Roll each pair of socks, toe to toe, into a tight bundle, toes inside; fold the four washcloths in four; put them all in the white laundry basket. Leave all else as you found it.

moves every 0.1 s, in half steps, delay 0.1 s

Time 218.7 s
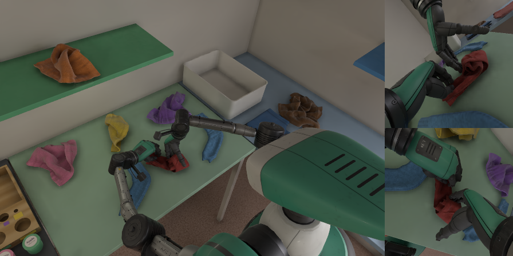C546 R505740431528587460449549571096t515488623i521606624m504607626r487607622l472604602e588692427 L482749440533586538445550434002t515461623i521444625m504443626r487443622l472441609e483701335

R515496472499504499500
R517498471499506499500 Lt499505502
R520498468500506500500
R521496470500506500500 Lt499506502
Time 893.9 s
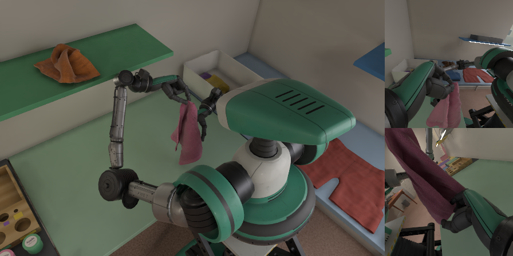C546 R522716441510541409401500489023t515520624i515574625m507543574r491541566l479539559e623705469 L508664439571564471444527422000t517460623i517444624m506455563r490457556l478458551e460695371

hold
R497500500t500501500i500498500
R494500500500498500500t500506499i500494499m500500499r499500499l500500499
R493502498500496500500t500504500i500495500m500500501r499500500l500500501
R493502498t500503500i500496500
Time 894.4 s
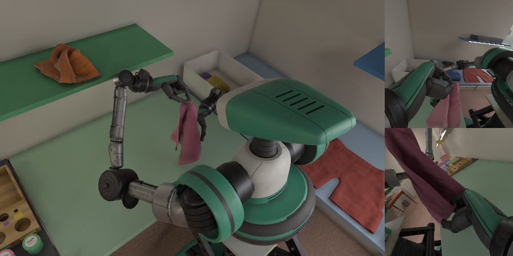C546 R521717441510541409401500488020t515522624i515571625m507543574r490541565l479539559e622705470 L508664439571564471444527422000t517460623i517444624m506455563r490457556l478458551e460695371

R493502498499496499500t500502501i500497501r500500501l500500501
Rt500502501i500496500
R497500500t500503500
Rt500501500i500497500
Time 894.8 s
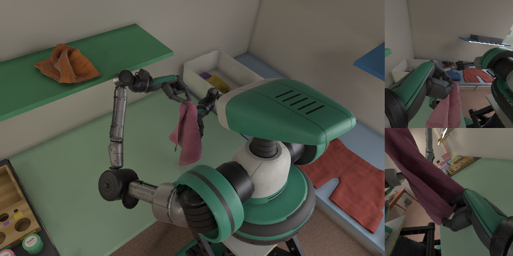C546 R520717441513540409401500486014t515525624i516567626m507543575r490540566l479539560e619706470 L508664439571564471444527422000t517460623i517444624m506455563r490457556l478458551e460695371

Rt500506498i500493498m500500498r500500499l500500499
Rt500502500i500498500m499500500r500499500
Rt500503500i500499500
Rm500500501l501500500
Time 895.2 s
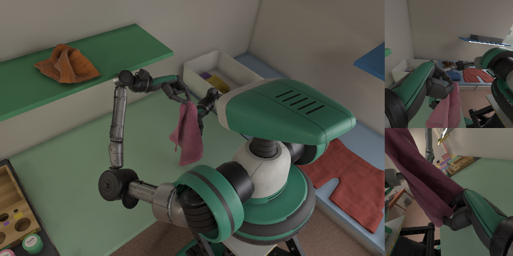C546 R520717441513540409401500486007t516530623i516561625m506543574r490540566l478539559e619706470 L508664439571564471444527422000t517460623i517444624m506455563r490457556l478458551e460695371

Rt500503499i500496499r500501500
Rt500509498i501489497m500500497r500501498l501500498
Rt499500500i500499500m500501500r500501500l500500501
Rt500505499i500497499m500500499r500500499l500500499
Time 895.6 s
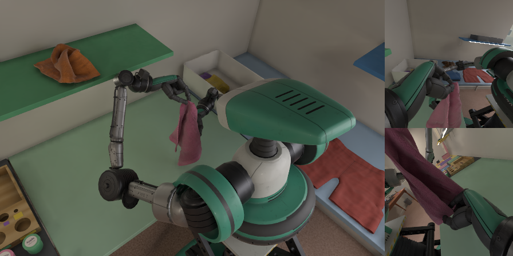C546 R520717441513540409401500486002t516533623i516558624m506543574r490540566l479539559e619706470 L508664439571564471444527422000t517460623i517444624m506455563r490457556l478458551e460695371

Rt501509497i501493497m500500497r500500497l500500498
R499500499t501514496i502487496r500500497
Rm500500497r500500497l501500497
Rm500500497r500500497
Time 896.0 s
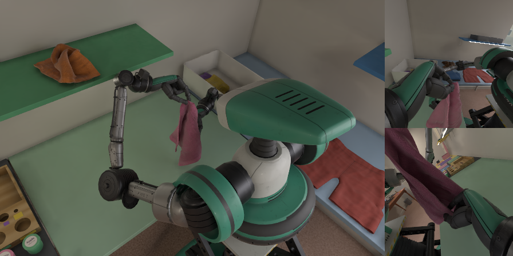C546 R520717441513540409401500486000t516538622i517554623m506543571r490540563l479539557e619706470 L508664439571564471444527422000t517460623i517444624m506455563r490457556l478458551e460695371

R500498500t501512496i502489496m500500497l501501498
Rt501513496m500500497r500500497l500501498
Rm500500497l500500498
Ri502488495m500500497r500501497l500500498
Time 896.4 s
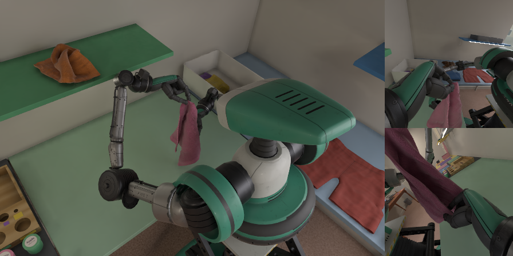C546 R520717441513540409401500486000t516538623i517553624m506544567r490540560l479540554e619706470 L508664439571564471444527422000t517460623i517444624m506455563r490457556l478458551e460695371

Rt501514495m500500497l500501498
Rm500501498
Rm500501498r500501499l500501499
Rl500501499
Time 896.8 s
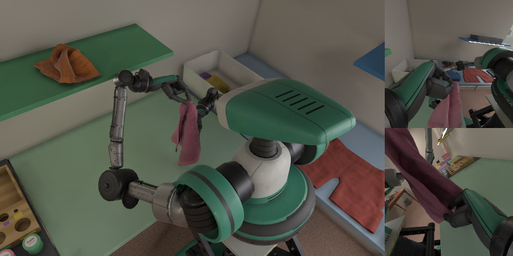C546 R520717441513540409401500486000t516538623i517553624m506544564r490541557l479541552e619706470 L508664439571564471444527422000t517460623i517444624m506455563r490457556l478458551e460695371

Rr499501499
Rr499501499
hold
Rr500501499
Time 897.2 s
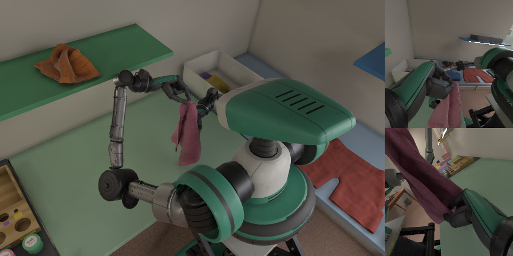C546 R520717441513540409401500486000t516538623i517553624m507545563r490542556l478542551e619706470 L508664439571564471444527422000t517460623i517444624m506455563r490457556l478458551e460695371

hold
hold
R501498501503500500500 L500498500501498501500
R508488512513508499500 L493496498503490503500
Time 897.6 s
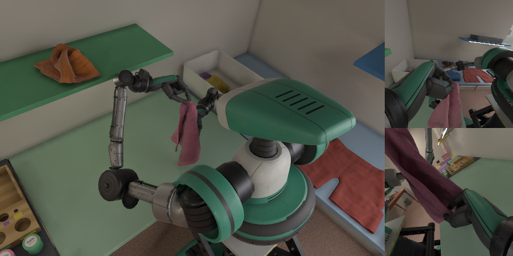C546 R520717441513541410401500486000t516538623i517553624m507545563r490543556l478542551e619706470 L508664439571564472444527422000t517460623i517444624m506455563r490457556l478458551e460695371

R515478525521516499500 L485494498501480504500
R520474530526518498500 L480492496500474506500
R522474529527518497500 L480492496500472508500
R520472530528520498500e548450507 L482494498501472507500
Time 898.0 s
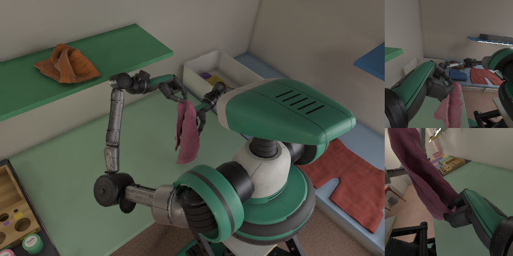C546 R523713447504554416400502497000t516538623i517553624m507545563r490543556l478542551e625700471 L505663439572567483455526414000t517459623i517443624m506455563r490457556l478458551e458694366

R520472530527520500500e545450504 L482496498501474507500
R520472530527518500500e541452500 L482500498501474507500
R520468530526518498500 L483502497501474507500
R520468530526520498500 L482506495501474507500
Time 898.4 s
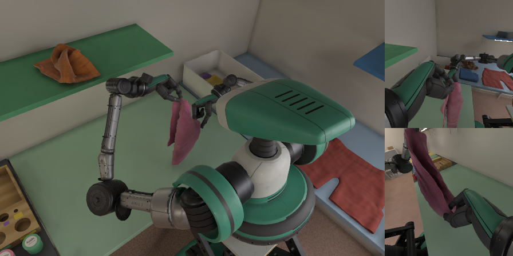C546 R526708454493570429401502512000t516538623i517553624m507545563r490543556l478542551e635690472 L501663439570571498472525407000t516459622i517443624m506455563r490457556l478458551e454694359

R519468529527520497500 L482508495501474507500
R517466530528518498500 L483510497500472506500e486492456
R517466530527518500500 L483514497498472507500e489492456
R516466529526518498500 L485516498500474508500t501488496e493496460
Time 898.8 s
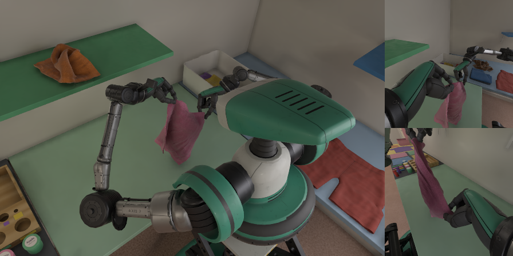C546 R530701461485583446403499526000t516539623i517553624m507545563r490543556l478542551e642681471 L497665439566575512490524403000t516459622i517443624m506455563r490457556l478458551e452693350

R512466527527518497500 L489518500501474507500
R510468526528520498500 L490522501501474507500
R510466526527520500500 L489522502501474507500
R509468524527518500500 L490524504501474507500
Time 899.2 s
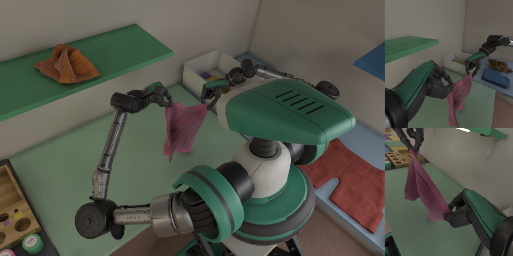C546 R532694468479592467408493539000t516539623i517553624m507545563r490543556l478542551e646674469 L494669439558578524507524403000t516458623i517443625m506455563r490457556l478458551e451692342

R508470523527518497500 L493524504500472508500
R506472521527520497500 L496526507500472508500
R504474519528520498500 L497526508501474507500
R502474517528518498500 L498524510501474507500
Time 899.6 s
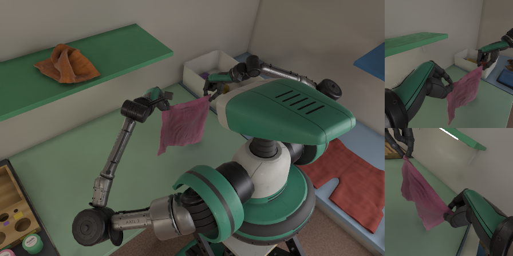C546 R534688474477597489415485550000t516539623i517553624m507545563r490543556l478542551e647672469 L492675441547581535525525407000t515458623i517443625m506455563r490457556l478458551e451692336

R499476517526518498500 L501524510498472507500
R499478517526518498500 L501524510500472508500
R499478517526518498500 L501522510501476507500
R501486510518512499500 L500514506501484504500
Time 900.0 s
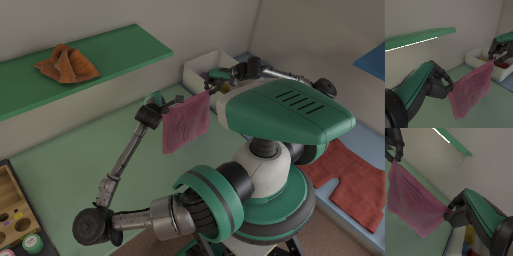C546 R534683479478597511422476557000t516539623i517553624m507545563r490543556l478542551e643673471 L491680443535583543542527413000t515458623i517443625m506455563r490457556l478458551e451692336

hold
L500500500
hold
hold
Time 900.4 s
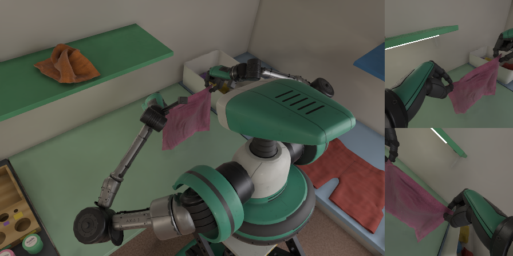C546 R534682480478596517424472559000t516539623i517553624m507545563r490543556l478542551e641673473 L491682444532583545546528416000t515458623i517443625m506455563r490457556l478458551e451693337

hold
R500498500
hold
hold
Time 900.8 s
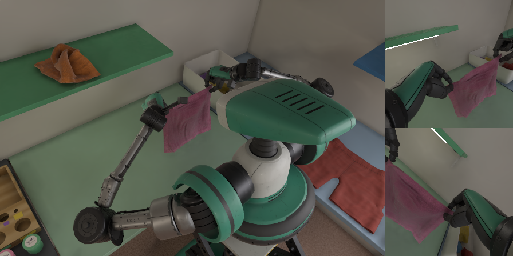C546 R534682480479596517424473559000t516539623i517553624m507545563r490543556l478542551e641673473 L491682444532583545545528416000t515458623i517443625m506455563r490457556l478458551e451693337

hold
hold
hold
hold
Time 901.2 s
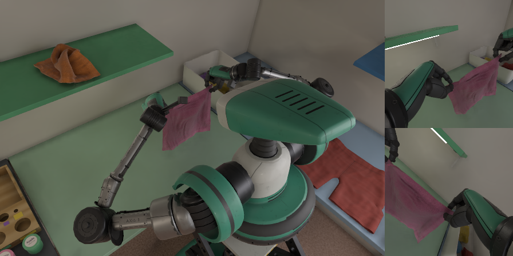C546 R534681480478596517424472559000t516539623i517553624m507545563r490543556l478542551e641673473 L491682444532583545545528415000t515458623i517443625m506455563r490457556l478458551e451693337

hold
hold
hold
hold
